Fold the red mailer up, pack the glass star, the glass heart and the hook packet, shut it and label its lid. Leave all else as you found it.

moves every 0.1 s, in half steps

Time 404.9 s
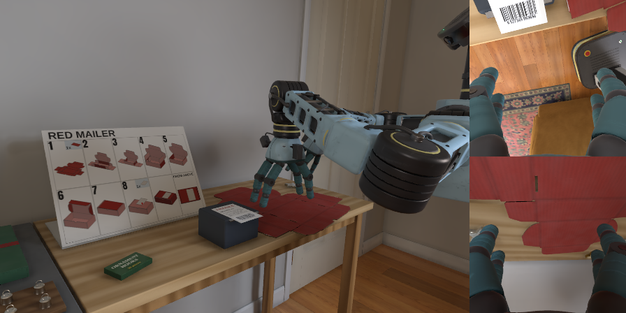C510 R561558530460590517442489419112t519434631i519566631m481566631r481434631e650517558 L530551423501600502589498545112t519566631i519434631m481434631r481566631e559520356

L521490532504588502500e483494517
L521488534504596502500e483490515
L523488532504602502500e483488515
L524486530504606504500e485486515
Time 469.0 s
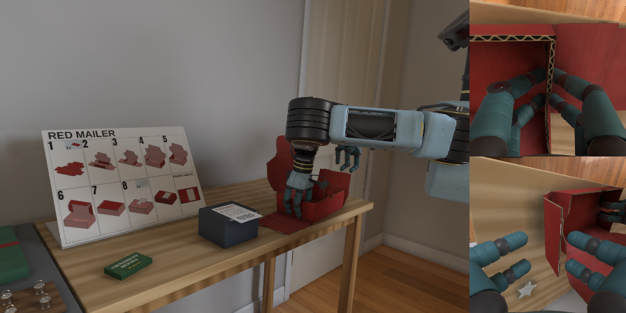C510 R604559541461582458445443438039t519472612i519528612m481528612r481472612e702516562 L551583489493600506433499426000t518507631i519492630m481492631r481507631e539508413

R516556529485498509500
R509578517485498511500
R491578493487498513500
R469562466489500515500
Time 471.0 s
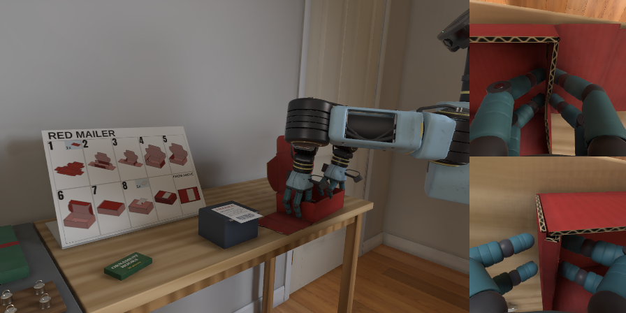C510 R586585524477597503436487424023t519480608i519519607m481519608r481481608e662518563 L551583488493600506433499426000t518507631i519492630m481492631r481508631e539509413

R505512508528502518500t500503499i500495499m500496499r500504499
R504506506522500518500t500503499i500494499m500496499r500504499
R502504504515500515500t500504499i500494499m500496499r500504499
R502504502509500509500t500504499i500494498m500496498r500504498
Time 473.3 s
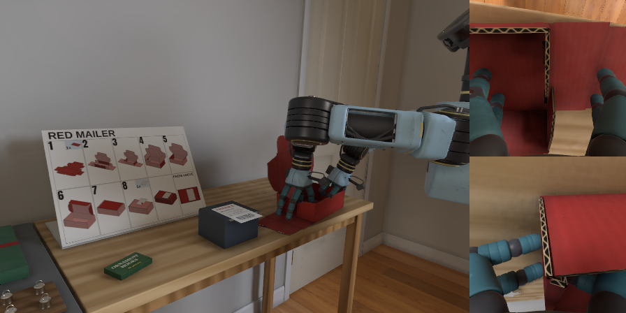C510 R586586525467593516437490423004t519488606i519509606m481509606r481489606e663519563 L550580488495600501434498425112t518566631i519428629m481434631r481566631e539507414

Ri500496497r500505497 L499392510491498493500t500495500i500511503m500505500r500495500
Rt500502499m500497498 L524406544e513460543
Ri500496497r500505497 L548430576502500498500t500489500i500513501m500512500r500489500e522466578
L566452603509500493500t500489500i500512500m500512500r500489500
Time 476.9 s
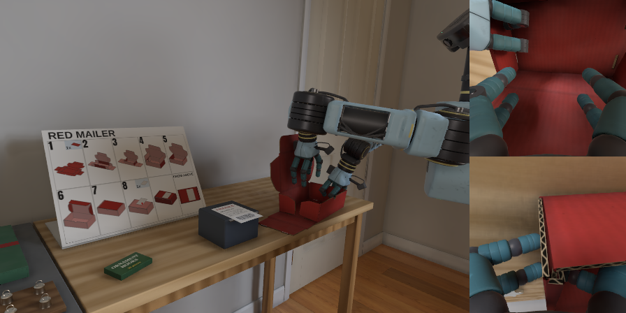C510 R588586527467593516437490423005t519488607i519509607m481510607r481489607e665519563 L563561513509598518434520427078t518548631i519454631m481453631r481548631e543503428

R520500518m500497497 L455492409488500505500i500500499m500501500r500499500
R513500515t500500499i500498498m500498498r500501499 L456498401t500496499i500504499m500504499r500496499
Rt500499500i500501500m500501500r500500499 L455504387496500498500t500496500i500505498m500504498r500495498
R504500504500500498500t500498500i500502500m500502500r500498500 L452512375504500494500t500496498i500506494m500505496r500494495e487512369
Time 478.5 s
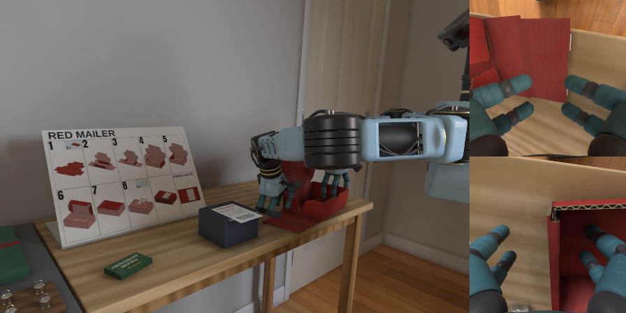C510 R594580530505600505434507425096t519442631i519555630m481555630r481445631e659513562 L535579470524593527439536430031t519524611i519477612m481477612r481523612e542514382

Rr500489500
Ri500504500 Lt500504501
Rt500499500
R502504500 Lm500499500r500501500
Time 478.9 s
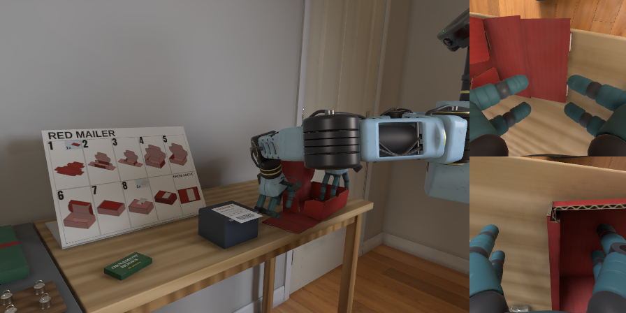C510 R594580530505600505434507425112t519434631i519566631m481566631r481434631e659513562 L535579470524593527439536430039t519528612i519473612m481473612r481528612e542514382

R502508500
R502518500
R502526500
R502530500
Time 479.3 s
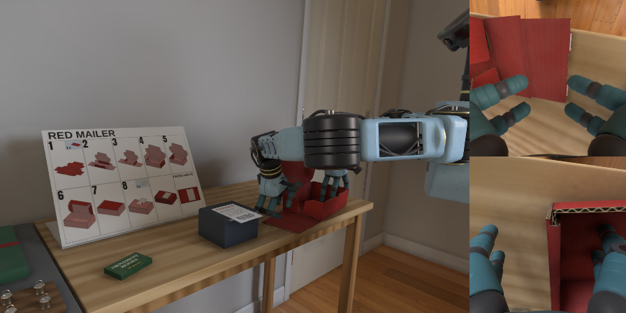C510 R594583530505600505434507425112t519434631i519566631m481566631r481434631e659514562 L535579470524593527439536430039t519528612i519473612m481472612r481528612e542514382

R502528500
R502524500
hold
Ri500499501m500499501
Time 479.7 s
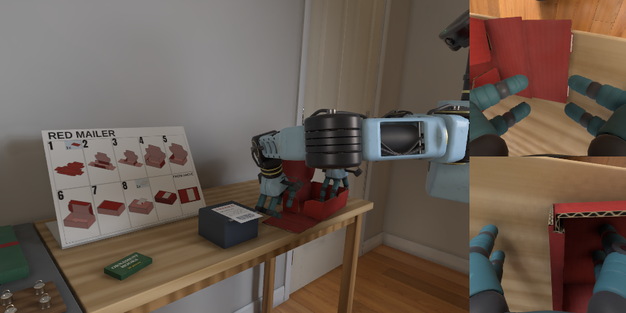C510 R595584531502600503434504425112t519434631i519567630m481567630r481434631e660516562 L535578470524593527438536430039t519528612i519473612m481472612r481528612e542514383

hold
hold
Ri500498501
hold
Ri500498501m500498501 L508512495500496500500
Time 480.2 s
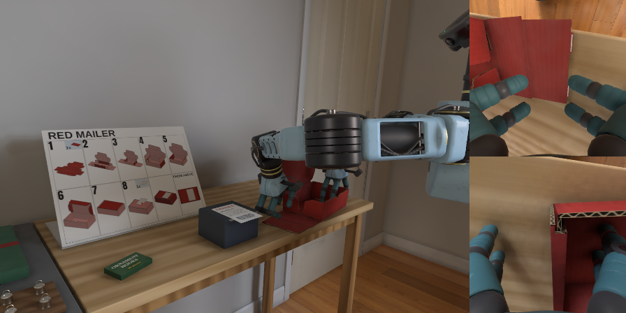C510 R594585531502600502434502425112t519434631i519567631m481567631r481434631e661516562 L535578470524593527439536430039t519528612i519473612m481472612r481528612e542514383

L517534489500492502500
R502516498 L521548486500490502500
L517548491
Ri500498501 L512534501
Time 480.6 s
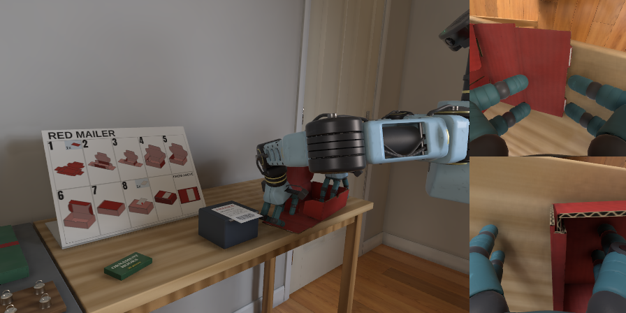C510 R594585531501600502434502425112t519434631i519567631m481567631r481434631e661516562 L538584469522593528441536427039t519528612i519473612m481472612r481528612e543516381

L511520509
L509508513
Ri500497501m500498501 L509502511
Ri500497502m500498502 L509498509
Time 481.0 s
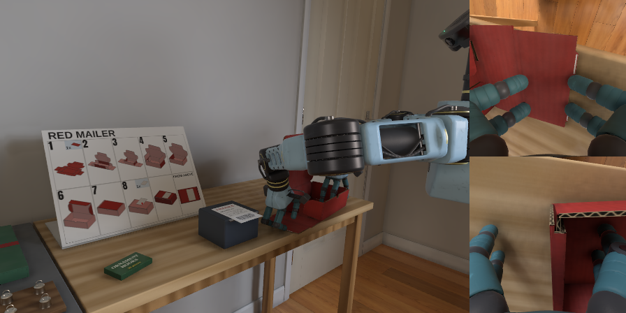C510 R594584530502600502434502425112t519434631i519566631m481566631r481434631e661516562 L539587470522594528442535427039t519528612i519473612m481472612r481528612e542517382

L509498511
L509496511
L509492511
L509486511
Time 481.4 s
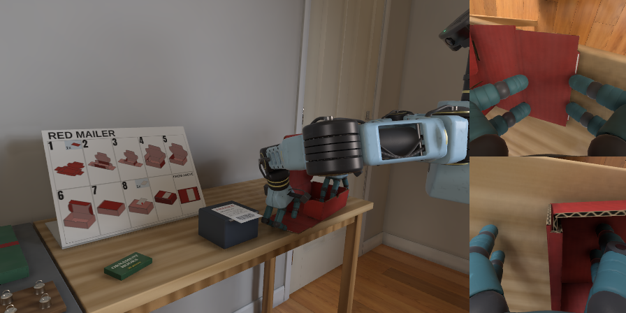C510 R594584530501600502434502425112t519434631i519565632m481565632r481434631e661516562 L539587470521594528442535427040t519529613i519473612m481472612r481529613e542517382

Rm500500499 L509480511t500499499i500501499m500501499r500498499
Ri500500499 L511474513t500496498i500505498m500504498r500495498e498488502
Rm500501499 L513472515t500494497i500507497m500507497r500491496e497486508
L515468517
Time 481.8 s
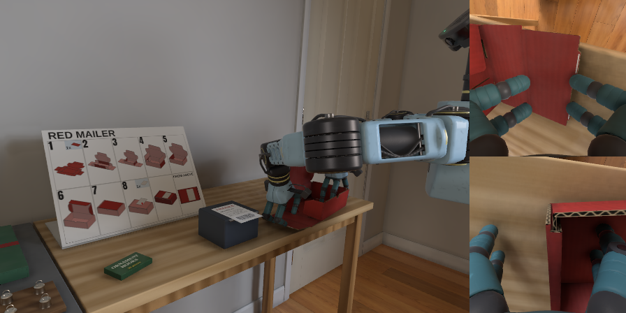C510 R594584530502600502434502425112t519434631i519565631m481565632r481434631e661516562 L540583471521594528442535427037t519529613i519476610m481475611r481530614e542515382

Ri500501500 L518468521i500503499m500504499
L520470524t500496498i500499501m500500501r500494497
Rm500502499 L522472526t500497499i500497502m500497502r500496499
Ri500501500 L524476528t500498500i500496502r500497499
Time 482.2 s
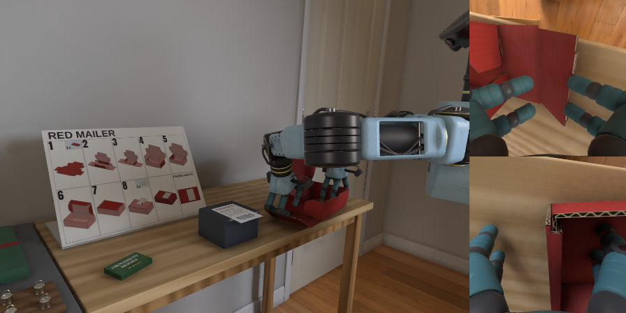C510 R594584530502600502434503425112t519434631i519565631m481565631r481434631e661516562 L541577473521594528442535427033t519527611i519478610m481478610r481527611e542513384

L524482528t500499500m500496501r500499500
Ri500501500 L518484519i500497501
L506484506t500500501r500500501
L489496485506500494500t500501502i500498501m500498501r500501502
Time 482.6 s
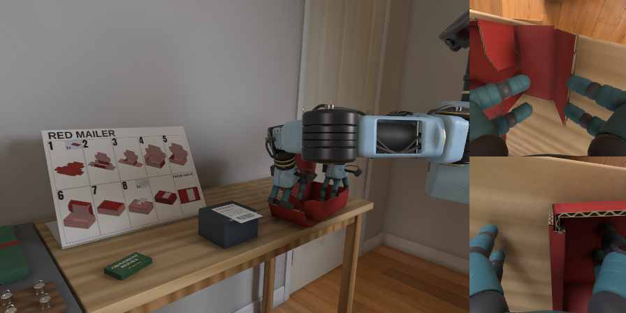C510 R595585531502600502434502425112t519434631i519567631m481567630r481434631e661516562 L544573476521594528441535427036t519527611i519474611m481475611r481527611e541512385

L469514460511500489500t500504503i500495503m500495503r500504503
Ri500499501m500500501 L464524455511500489500t500506504i500493505m500492505r500506505
L473520466509500493500t500506504i500492505m500492505r500507505
Ri500498501m500499501
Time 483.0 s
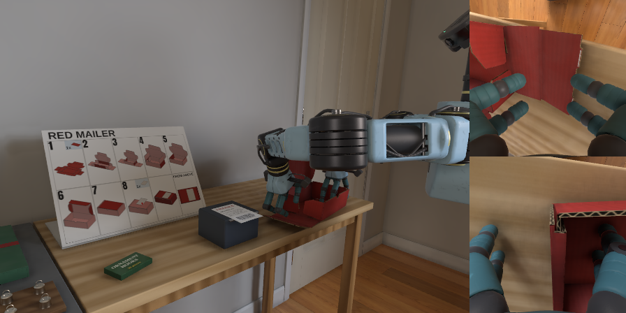C510 R595585531502600502434503425112t519434631i519567631m481567631r481434631e661516563 L539576470526591533443542429047t519532616i519469615m481468615r481532615e543514379

L496502494i500497502
Lm500499501
Ri500498501m500499501
hold
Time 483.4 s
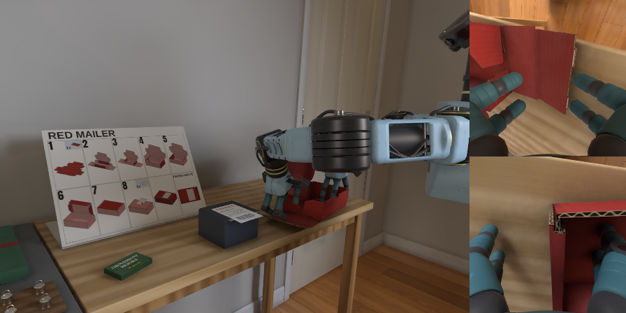C510 R594584531502600502434502425112t519434631i519567631m481566631r481434631e661516562 L539576469526591533443542429052t519534617i519465617m481466617r481534617e544514378

Lt500502501i500499501m500498501r500502501
L500502500504500498500t500510512i500486514m500486514r500514514
L500502502509500491500t500514514
Ri500498501 L498508502513500489500t500511511i500489511
L498516500513500489500r500504504
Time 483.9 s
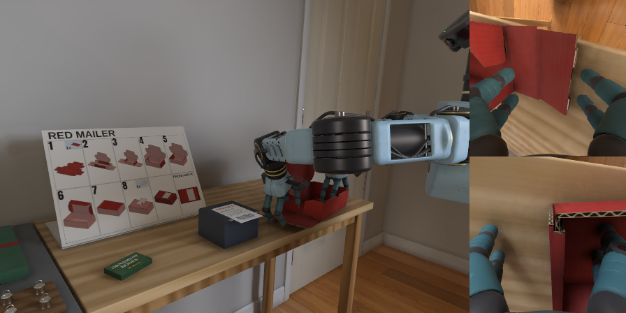C510 R594584531501600502434502425112t519434631i519567631m481566631r481434631e661516562 L539576470529588537445547431078t519547630i519453630m481453630r481547630e544515377

L502520504509500491500
Rm500499500 L507514509507500493500
L513504517508500495500
L516498521508500495500
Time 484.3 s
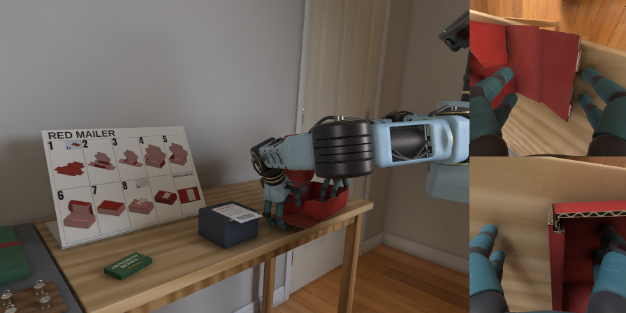C510 R594584531501600502434502425112t519434631i519566631m481566631r481434631e661516562 L540578471533585541447553433080t519548631i519452631m481452631r481548631e544517377

L520492524508500495500
L524490530e493494515
Ri500497500 L524478530
L522462526
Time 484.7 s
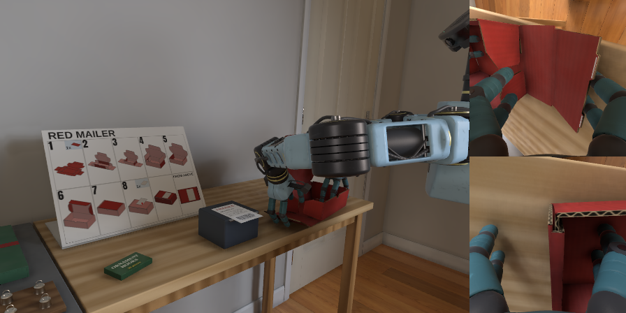C510 R594584531502600502434502425112t519434631i519566631m481566631r481434631e661516562 L543577475534583544448556435080t519548631i519452631m481452631r481548631e543516379

L522444524
L522432526
Ri500498501 L520438524502500498500t500500501
L513454517504500496500
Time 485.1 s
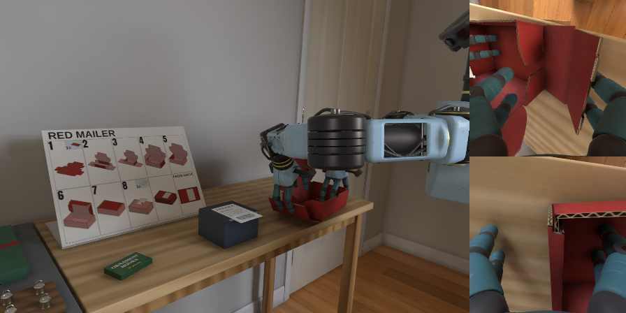C510 R594585531501600502434503425112t519434631i519566630m481566631r481434631e661516562 L546568479534583544448556435080t519548631i519452631m481452631r481549631e543514381

Ri500498502 L502490504507500493500r500499500
L491530491509500491500
L491558489509500491500t500497500i500505500m500505500r500495500
Ri500497502 L500570498509500491500t500494500i500511500m500511500r500489500
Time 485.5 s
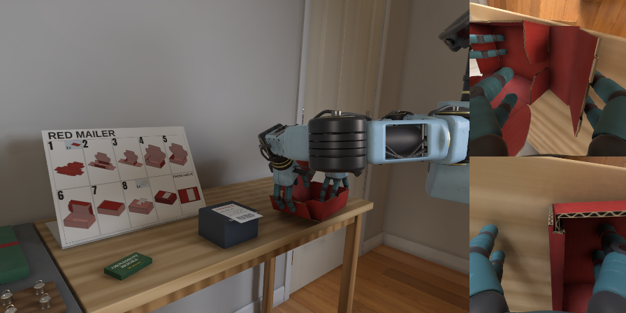C510 R594584531502600502434503425112t519434631i519566631m481566631r481434631e661516562 L547568480538579547451561438080t519549632i519452631m481452631r481548631e543515380

L507548509t500490500i500516500m500516500r500484500
L511510513500500500500t500494500i500510500m500510500r500489500
Rm500499501 L518470521491500509500t500504500i500492500m500492500r500506500e490478525
L527444534483500515500r500511500
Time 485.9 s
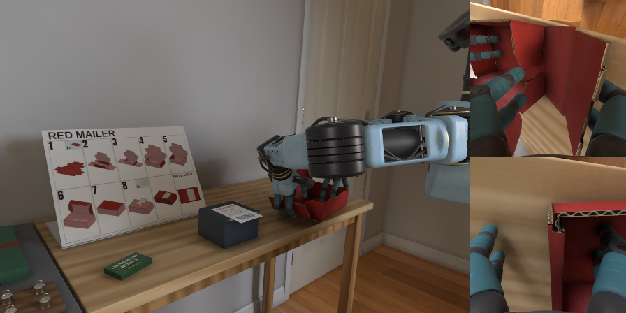C510 R594584531502600502434502425112t519434631i519566631m481566631r481434631e661516562 L548573481539579548451562438062t519542632i519464631m481463631r481540631e543517381

L540438551474500522500r500512500
L551444564466500529500t500503499r500507499
L558460572459500533500r500503499
Ri500497501 L560478575455500538500r500498500e493442657
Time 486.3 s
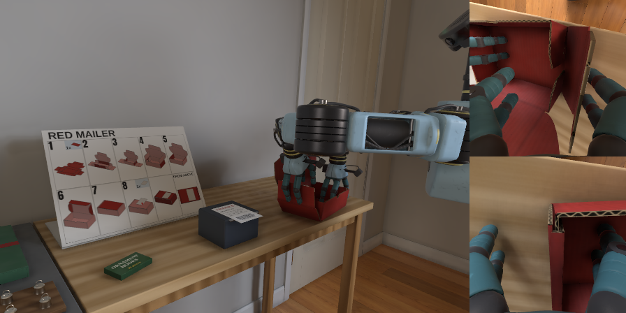C510 R594584531502600502434503425112t519434631i519566631m481566631r481434631e661516562 L555564490527590533443543429081t519550631i519453631m481453631r481552631e539509396

L556496570457500536500t500498500e509442660
L549512562461500533500e522452651
L538522547470500526500t500497501r500497501e526472618
L527526532480500520500t500497501
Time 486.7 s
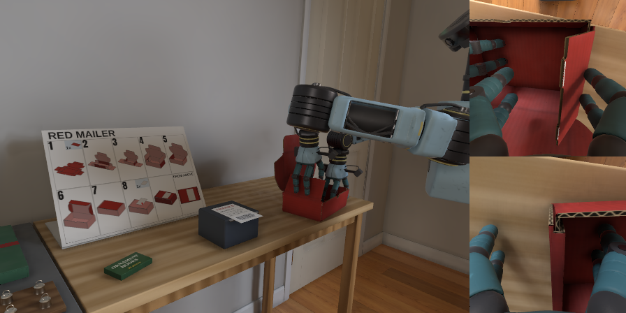C510 R594584531501600502434502425112t519434631i519567631m481567631r481434631e661516562 L563565500509599511438514423081t519550631i519452631m481452631r481550631e541501420

L513526517489500511500r500496500
Ri500496501 L507526507t500495501
Rm500498500 L502524502r500494500
L500520500t500494501r500494501
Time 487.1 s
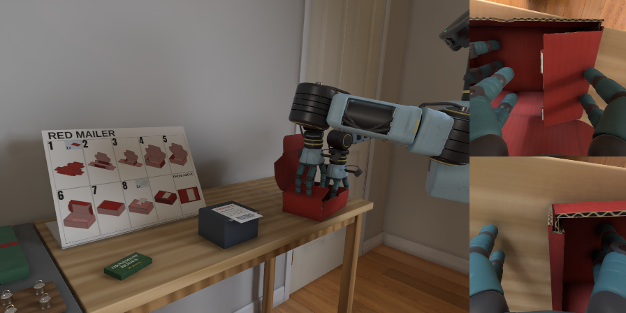C510 R594584531501600502434503425112t519434631i519566631m481566631r481434631e661516562 L565567502503600504438505422081t519550631i519452631m481452631r481550630e543501427

L498506496r500494501
Ri500496502 L493486493507500493500r500494501
L473470468517500487500t500499501i500504499m500504499r500493499
L447462434530500476500t500501500i500505497m500505498r500493497
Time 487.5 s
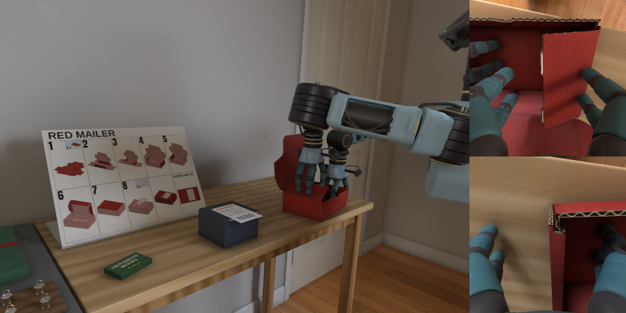C510 R594585531502600502434502425112t519434631i519567630m481567630r481434631e661516562 L564565501505600506438507422078t519547631i519453631m481453631r481547631e542501424

Rm500497502 L422468398543500464500i500513486m500513486r500489489
L408482373553500458500i500516482m500516482r500502501e496552270
Ri500494502 L413490367553500458500i500514484m500514484
Ri500495502m500496502 L428484373545500462500t500493500i500503503m500503503r500493499
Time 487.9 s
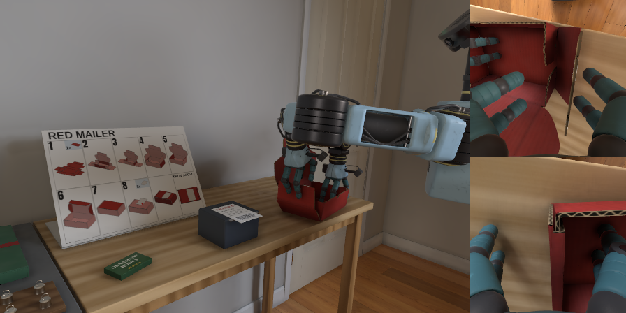C510 R594584530502600502434502425112t519434631i519566631m481566631r481434631e661516562 L551561484524592531442539428064t519549631i519469616m481469617r481543629e540507391

Ri500495502 L450482404532500473500t500481499i500510503m500510503r500475489
L471486442519500484500t500493495i500502496m500502496r500485483
Ri500496502 Lt500488484i500499494m500500494r500493485
Lt500492482i500497494m500497494r500506494
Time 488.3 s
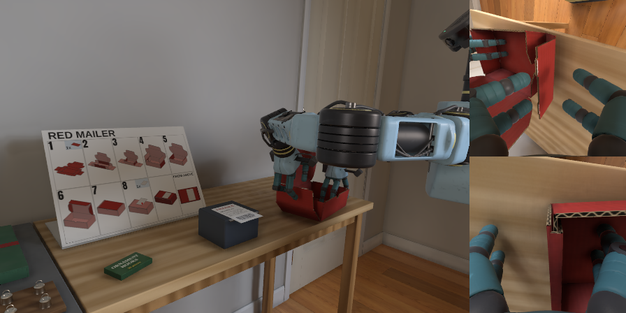C510 R594584530501600502434503425112t519434631i519566631m481566631r481434631e661516562 L546558472534583544448556435047t519536626i519473615m481473616r481526616e546511374

Rm500498501 Lt500492489i500498499m500498499r500503499
Lt500497500i500512493m500512493r500489494
Lt500500499i500501498m500501498r500498498
Lt500497497i500504498m500504498r500495498
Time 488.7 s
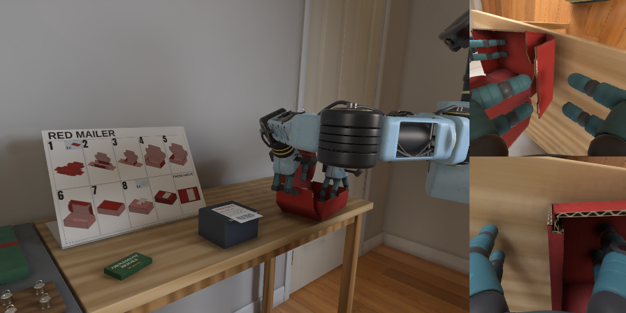C510 R594584530502600502434502425112t519434631i519566631m481566631r481434631e661516562 L545558472535583544448556435035t519528617i519477611m481477611r481523611e546511374

L500502500t500490491i500509495m500509495r500491495
Lt500500498i500497501m500497501r500503501
L500502498t500503500m500495501r500505501
hold
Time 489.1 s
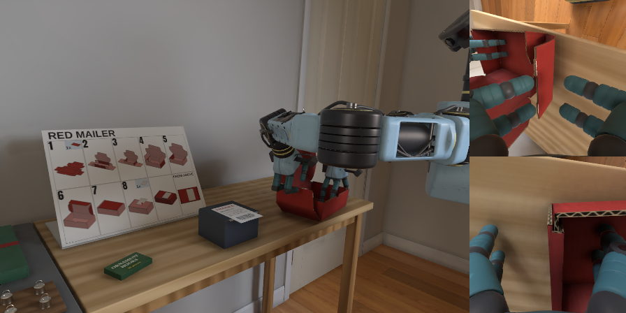C510 R594584530502600502434502425112t519434631i519566631m481566631r481434631e661516562 L545559472535583544448556435032t519525612i519477611m481477611r481523611e546511374

hold
hold
L498504498i500499500
L487520485506500496500
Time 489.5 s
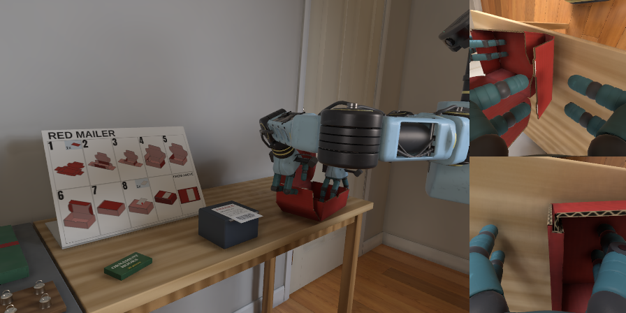C510 R594584530502600502434502425112t519434631i519566631m481566631r481434631e661516562 L545559472535583544448556435039t519528612i519473612m481472612r481527612e546511374

L478540470511500491500
L480566474515500487500
L493582489515500487500
L516576519515500489500
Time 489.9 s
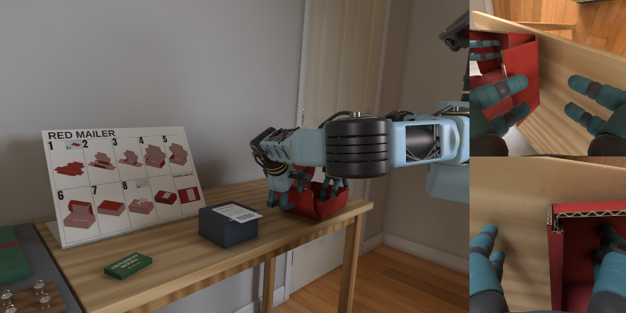C510 R594584530502600502434502425112t519434631i519566631m481566631r481434631e661516562 L543569468541576550452564440039t519528612i519472612m481472612r481528612e548515370

L536554545515498493500
L553524566514498497500e484506529
L562504577512498499500
L567494583
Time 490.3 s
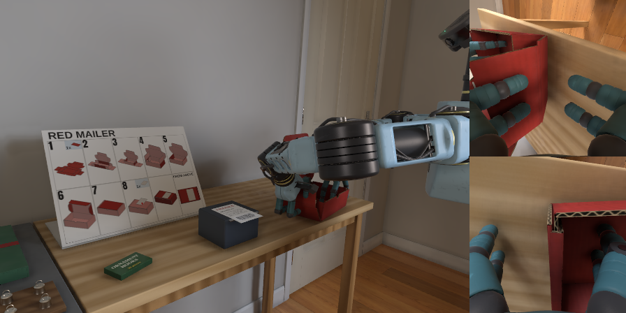C510 R594584530502600502434502425112t519434631i519566631m481566631r481434631e661516562 L551574479542572556454570445039t519528612i519473612m481472612r481528612e545517375

L567496583
L562498577498500506500
L556502568493500513500
L538508547478500522500i500499501e478470574
